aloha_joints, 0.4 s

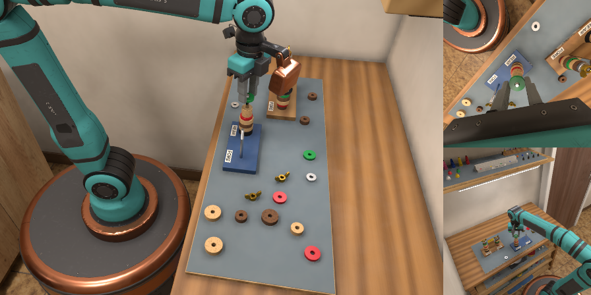R joints -5 -17 116 0 81 40, 475 40 157, 0 0 -100, 57 82 0, 31. Camera 496 -712 712, -8 70 -71, 99 12 0
[-0.095, -0.304, 2.029, 0.001, 1.412, 0.702, 0.28]

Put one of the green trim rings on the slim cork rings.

[-0.095, -0.300, 2.072, 0.001, 1.365, 0.701, 0.19]
